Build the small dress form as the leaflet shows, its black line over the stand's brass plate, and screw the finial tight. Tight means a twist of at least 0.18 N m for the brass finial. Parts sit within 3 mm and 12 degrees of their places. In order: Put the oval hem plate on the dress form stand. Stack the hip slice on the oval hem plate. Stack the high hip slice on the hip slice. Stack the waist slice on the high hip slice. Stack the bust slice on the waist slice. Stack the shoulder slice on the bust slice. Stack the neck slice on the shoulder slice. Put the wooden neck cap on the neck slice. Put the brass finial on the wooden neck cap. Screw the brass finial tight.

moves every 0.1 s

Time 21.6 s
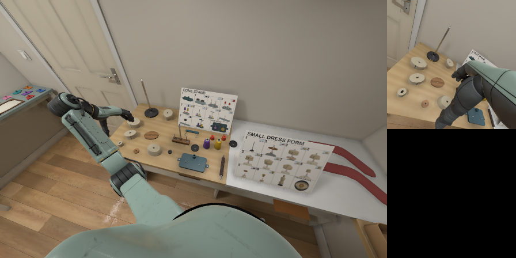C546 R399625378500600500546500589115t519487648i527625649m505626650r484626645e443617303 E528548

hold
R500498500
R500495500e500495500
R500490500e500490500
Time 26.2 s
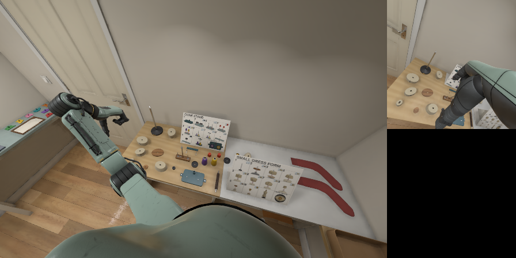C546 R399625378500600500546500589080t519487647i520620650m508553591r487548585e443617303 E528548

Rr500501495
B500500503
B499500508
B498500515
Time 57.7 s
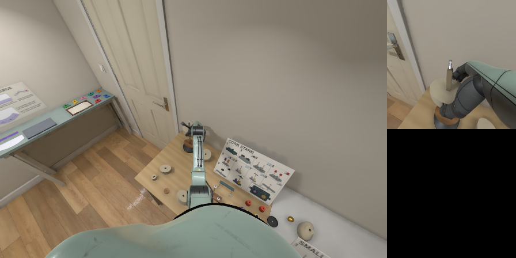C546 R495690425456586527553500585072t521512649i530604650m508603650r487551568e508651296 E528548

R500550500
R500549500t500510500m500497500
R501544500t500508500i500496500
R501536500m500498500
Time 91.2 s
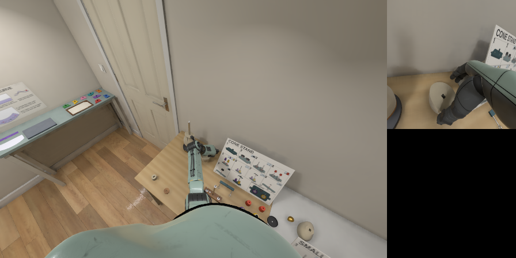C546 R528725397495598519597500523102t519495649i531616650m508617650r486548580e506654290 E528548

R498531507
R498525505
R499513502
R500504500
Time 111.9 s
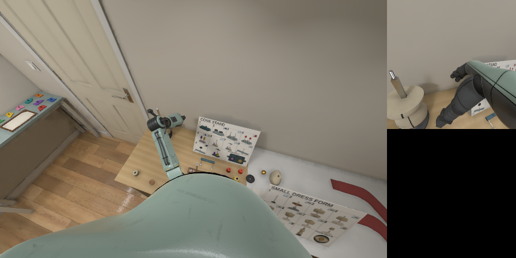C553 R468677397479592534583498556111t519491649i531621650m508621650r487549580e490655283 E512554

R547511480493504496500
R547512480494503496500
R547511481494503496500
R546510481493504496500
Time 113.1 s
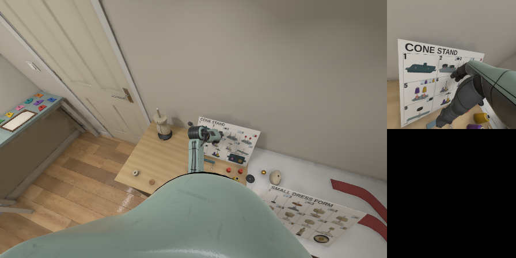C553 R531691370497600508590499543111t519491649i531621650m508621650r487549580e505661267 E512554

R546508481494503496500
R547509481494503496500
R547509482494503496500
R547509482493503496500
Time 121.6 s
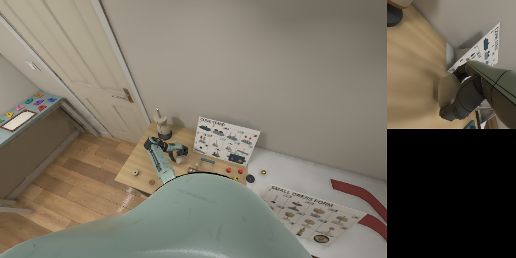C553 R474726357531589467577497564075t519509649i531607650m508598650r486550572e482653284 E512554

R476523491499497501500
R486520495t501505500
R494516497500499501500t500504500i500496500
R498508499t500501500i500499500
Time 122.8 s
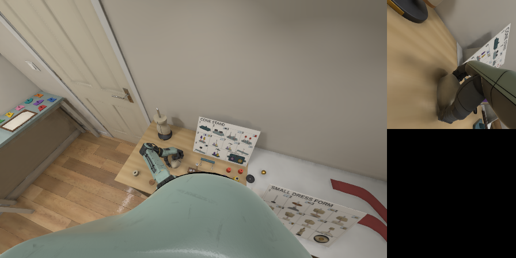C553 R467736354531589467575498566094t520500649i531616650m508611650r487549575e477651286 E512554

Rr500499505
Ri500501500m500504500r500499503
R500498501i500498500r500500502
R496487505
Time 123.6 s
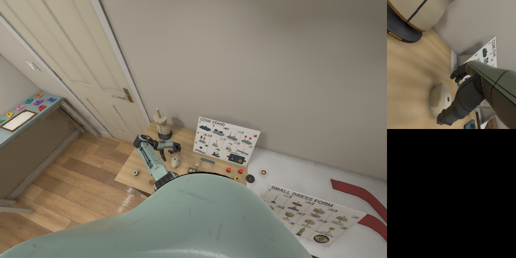C553 R461719361531589468575498566102t519495649i531617650m508617650r487548580e475650289 E512554

R497490504
hold
hold
R502501500501495502500t500502500i500497500m500498500
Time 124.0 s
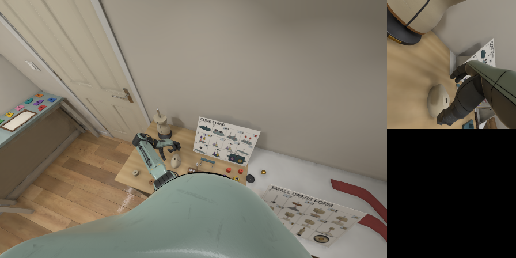C553 R460718361531589468574499567102t519495649i531617650m508617650r487548580e474649290 E512554

R502500500503489504500t500503501i500497501
R504500499504485505500t500508501i499495501m500496500r500500498
R504500499504484506500t500502500i500498500m500498500r500500501
R504500499504484507500t500502500i500498500r500500499
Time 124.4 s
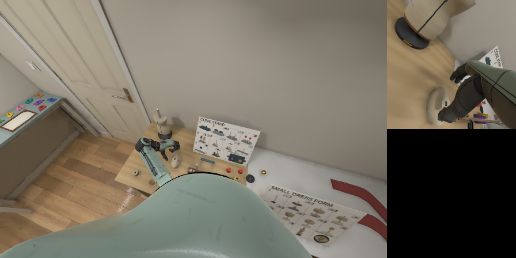C553 R462718362529593479557500582093t520501649i531612650m508613650r487548579e482655280 E512554

R504500500504484507500t500497499i500501500r500500501
R504501500503484506500t500499500i500501500
R504500500503484507500
R504500499503484508500
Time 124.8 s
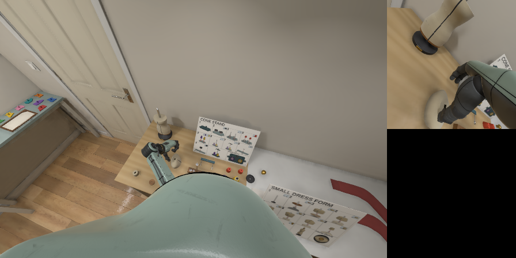C553 R463718362523597490535501594095t520499649i531613650m508613650r487548580e491659269 E512554

R504500499502484507500
R504500500502484507500
R503500500501484508500
R503500500501484508500
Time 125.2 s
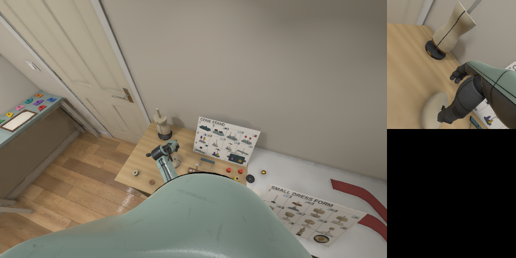C553 R464718362514599496510502599095t520499649i531613650m508613650r487548580e499661260 E512554

R503500500501485508500
R503500499500485508500
R503500500499484509500
R503501500499484509500
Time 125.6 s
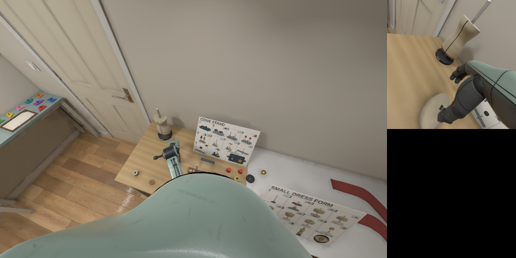C553 R465718362502600497485503599095t520499649i531613650m508613650r487548580e503662254 E512554

R502500501499485508500
R502500501498485508500
R502500501498484508500
R503500501497484508500
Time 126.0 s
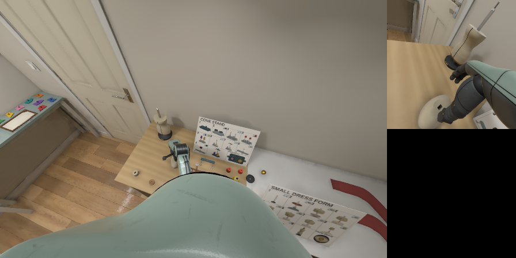C553 R465718362491599494462502592095t520499649i531613650m508613650r487548580e503662255 E512554

R503501501497484507500
R503501502497484507500
R503501502496484507500
R504500502495485507500
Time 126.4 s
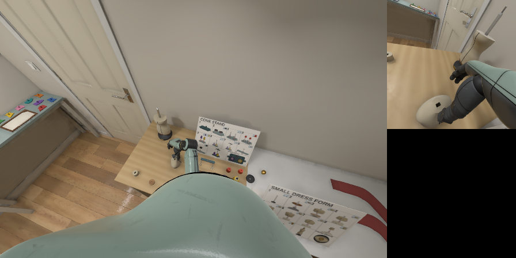C553 R466718363483598486440502580095t520499649i531613650m508613650r487548580e504661263 E512554

R504501502495485506500
R504501502495484506500
R505501502494484506500
R505501502494484505500
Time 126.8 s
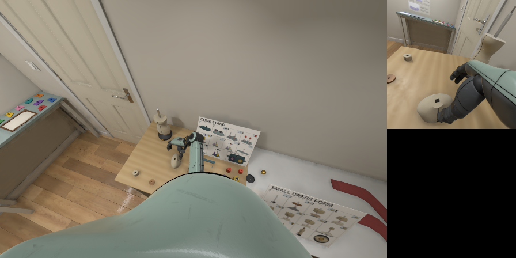C553 R468719363479594473422501563095t520499649i531613650m508613650r487548580e505659275 E512554

R505501502494484504500
R505501501494484504500
R505500501494485504500
R504500502494487503500
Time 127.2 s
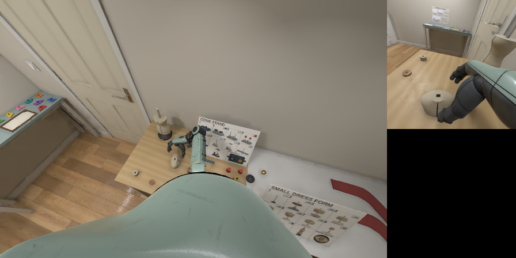C553 R470719363481590461410500543095t520499649i531613650m508613650r487548580e506654290 E512554

R503500502495489502500
R502501501498494501500
R501500500
R500499500500500500500
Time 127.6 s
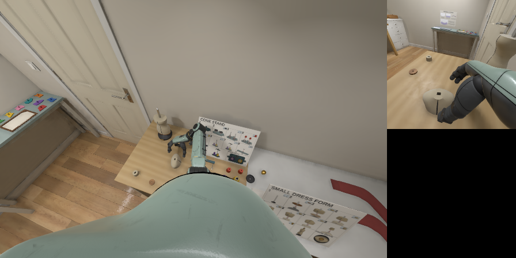C553 R471719363483588456407500536095t520499649i531613650m508613650r487548580e507650298 E512554

hold
R500500500
R500504498
R496520490
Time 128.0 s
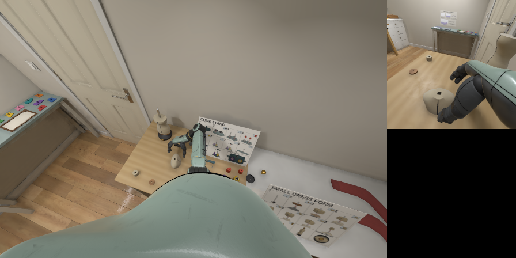C553 R471721362483588456407500536095t520499649i531613650m508613650r487548580e507650298 E512554

R492536482
R492538481
R494530485
R497517492
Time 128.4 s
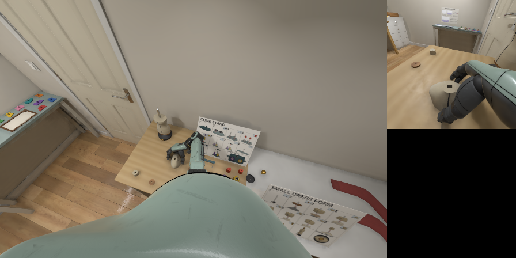C553 R468734356483588456406500535095t520499649i531613650m508613650r487548580e506651296 E512554

hold
R501500500
Ri500499500m500498500
Rt500503500i500495500m500494500
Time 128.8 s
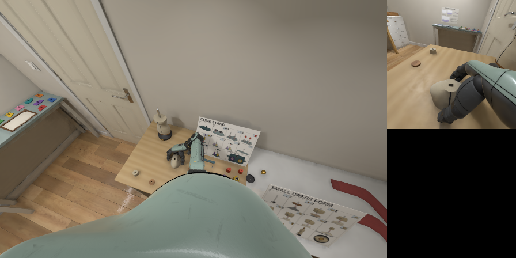C553 R468736355483588456407500536095t520499649i531613650m508613650r487548580e506651296 E512554

Rt500507500i500492500m500491500
Rt500510500i500490500m500489500
Rt500510499i500489500m500489500
Rt500509500i500490500m500490500
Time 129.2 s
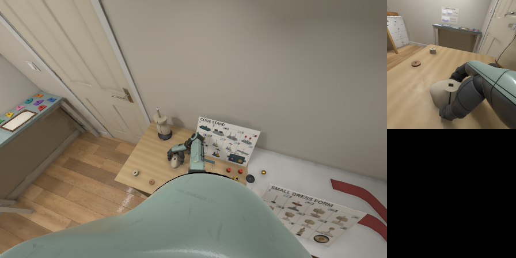C553 R468736355483588456407500536071t520510649i531600650m509600650r487548580e506651295 E512554

Rt500508500i500495500m499500500
Rt500499500i500501500m499500500
Rt500504500i500499500m500498500r500500499
Rt500507500i500497500m500494500r500500496
R500500500t500510499i500495499m500493499
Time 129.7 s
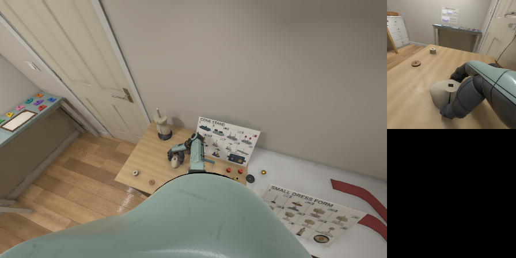C553 R468736355483588456407500536066t520513649i531596650m508599650r487548577e506651295 E512554

R500495500r500500496
R500487500t500512499i499494500m500492499r500500497
R500477500m500492499r500500497
R500472499t500512499m500492499r500501497
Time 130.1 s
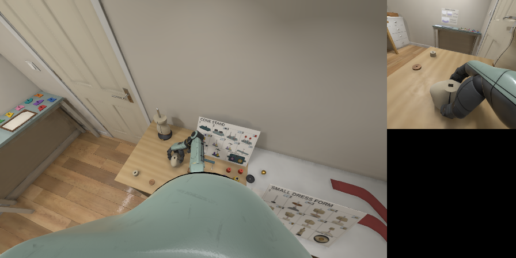C553 R468730355483589457407500536063t520514649i530594650m508598650r487548574e506653292 E512554

R500481499r500501497
hold
Ri500496499r500501497
R500500501t501509499i500497499r500501497
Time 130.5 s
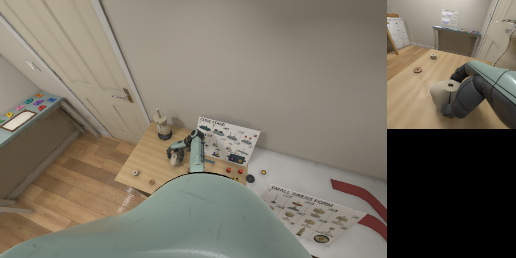C553 R468725355483588456407500536061t520515648i530594650m508597650r487550570e506654290 E512554

Rm500495499
Rt501507500i500498500r500501498
R499490501500502500500t500506500i500499500m500496499r500501499
R498474504500504500500t500505500r500501500
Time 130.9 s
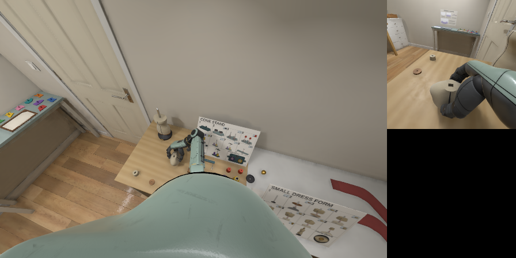C553 R467722355482588457407500538061t520515649i530594650m508596650r487551567e506654290 E512554

R497464509500508500500r500500501
R495463514500513500500
R493466517499516500500t500506500
R492471518499517501500t500507500
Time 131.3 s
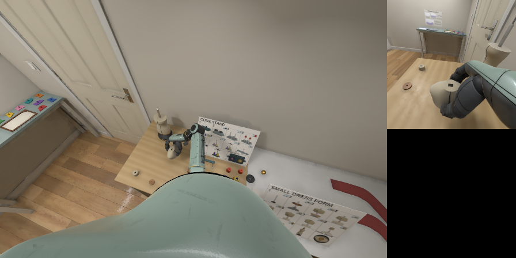C553 R465708361476589460415500553061t520514649i530594650m508596650r487551568e505656286 E512554

R492475518500518501500t500508500i500497500m500495500
R493477518500518500500
R493477518500517500500t500508499r500500499
R493477518500517501500
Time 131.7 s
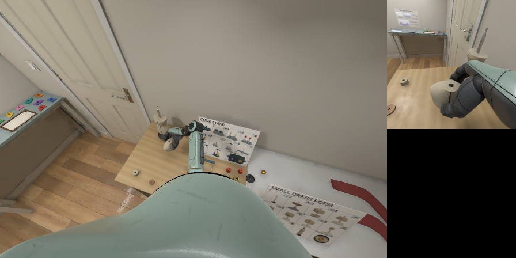C553 R461696371464588469435500576061t520515649i531593650m508596650r487551568e505657283 E512554

R492476518500518501500t500507499
R493475518500518500500t500506500i500498500r500500501
R493473518500517500500t500505500m500496499r500500502
R492472518501517500500i500499500r500499503
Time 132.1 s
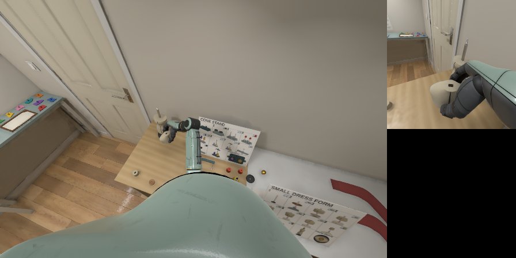C553 R458686378458588478455501589061t520514649i531593650m508596650r487551568e503657282 E512554

R492471518501518500500t500505500r500499503
R492470518501518501500
R492470518501517501500t500506500
R492471519501517500500t500507500
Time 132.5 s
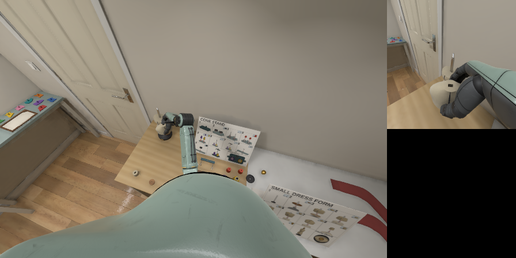C553 R454673387453588491480499598061t520514649i531593650m508596650r487550571e501656283 E512554

R491471520500517500500
R490472520500518500500r500500499
R490473521501518499500t500507499i500498500
R489475523501517499500
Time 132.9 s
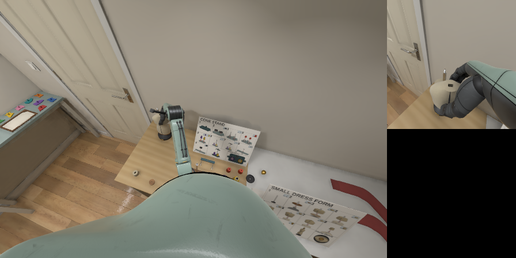C553 R449659398453588506511499599061t520514649i531593650m508596650r487550571e496654289 E512554

R487477524500517500500
R486478525500517500500
R486480525501517499500
R487483525501517499500
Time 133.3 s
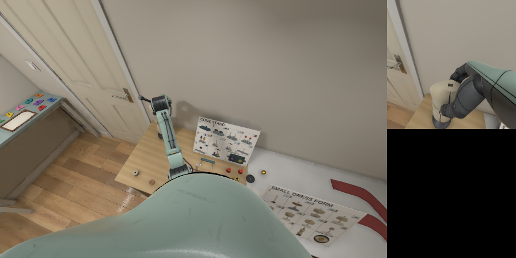C553 R443650409456588518537499593061t520514649i531593650m508596650r487550570e487648299 E512554

R488490523500516500500t500505500i500499500
R490499519500513500500r500500501
R493504513500508499500
R497503505t500506500
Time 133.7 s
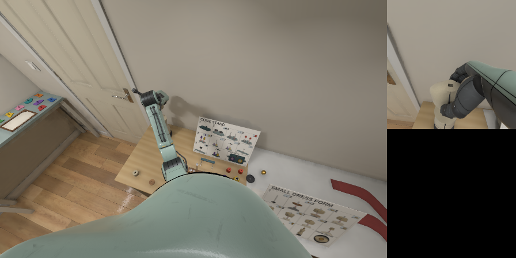C553 R440650417460588525551499586062t520514649i531594650m508596650r487550571e481643305 E512554

R500500500501501500500t500507500i500498500
hold
Rr500500499
R500502500
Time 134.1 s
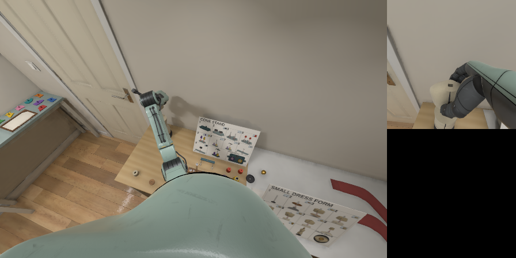C553 R440650417460588526552498586061t520514649i531593650m508596650r487550571e481643305 E512554

R501505501501499501500t500506499
R501507500
R501508500
R500511500r500500501
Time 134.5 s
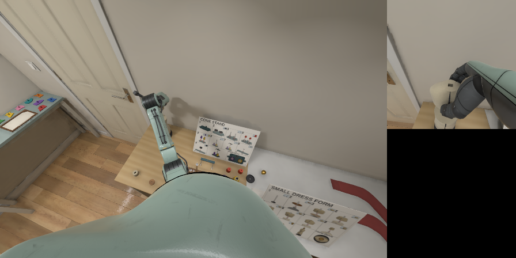C553 R440653417459588526551498586061t520514648i531593650m508596650r487550570e481644303 E512554

R500513500t500505500
R500513499
R500511499i500499499
R500507500t500506500
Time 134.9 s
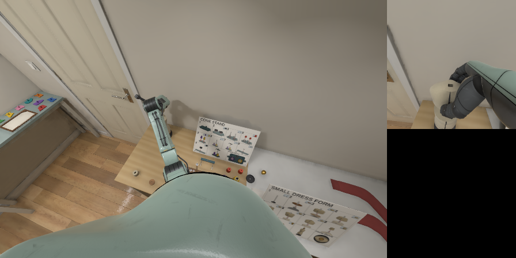C553 R440658417459588526551498586062t520514649i531593650m508596650r487550571e482645301 E512554

R501503500t500507500i500499500
Rt501508499i500498500m499495499
Rt501509499r500501499
R500499500r500501498
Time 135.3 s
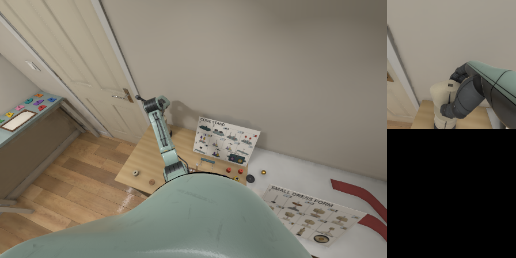C553 R440659417459588526551498586061t520514648i531593650m507596650r487551571e483646301 E512554

Rt500508500
Rt500507500
R500498500t500506500
Rm500496500
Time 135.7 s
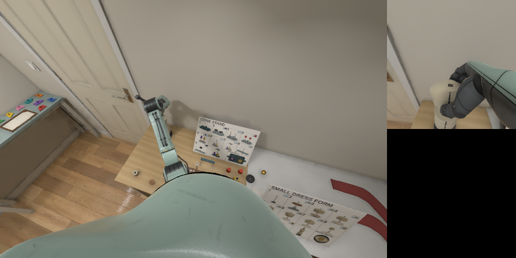C553 R440659417459587526551498586061t520514649i531593650m507596650r487551569e483645301 E512554

Ri500499500r500499501
hold
hold
R500511500t499505500r500500501
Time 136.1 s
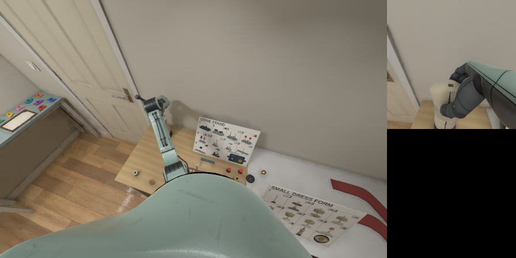C553 R440659417459587526551498586061t520514649i531593650m507596650r487550570e482645301 E512554

R500523500
R500530500m501497499r500500501
R500529500t500506500r500500501
R501525500
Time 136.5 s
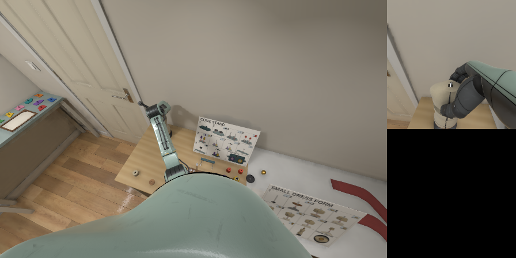C553 R440670417459588526551498586061t519514649i531593650m508596650r487550571e484647298 E512554

R501521500t501507499m500496499
R500516500t501508499r500500499
R500511500500499499500t500506500m500497500
R500505500t500502500m500499500r500500499
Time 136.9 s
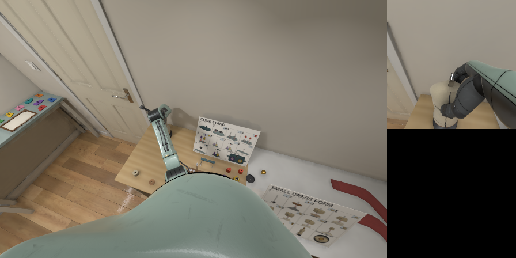C553 R440678417460588525550498587061t520514649i531593650m508596650r487550571e484648297 E512554

Rt500499500i500501500m500501500r500500501
hold
Rt500499500i500502500m500501500
Rt500499500m500501500
Rt499497500i500503500m500503500
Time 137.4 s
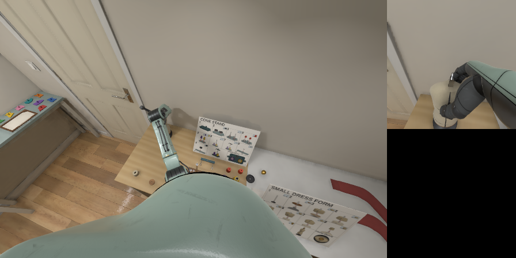C553 R440678417460588525550498587065t520512649i531595650m508598650r487550572e484648297 E512554

Rt499493500i500508500m500507500r500499502
Rt499489500i500512500m500509500r500499505
Rt500492500i500510500m500508500r500499506
Rt500498500r500499505
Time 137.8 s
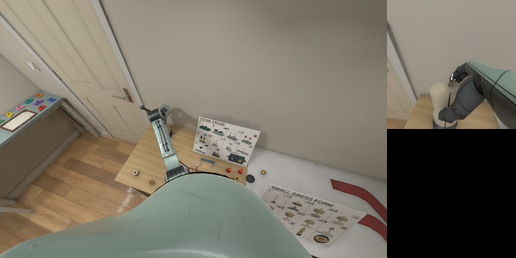C553 R440678417460588526550498587086t519502649i531607650m508607650r487549577e484648297 E512554

hold
Rt500502500
Rr500500501
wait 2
R507485496
R514470491
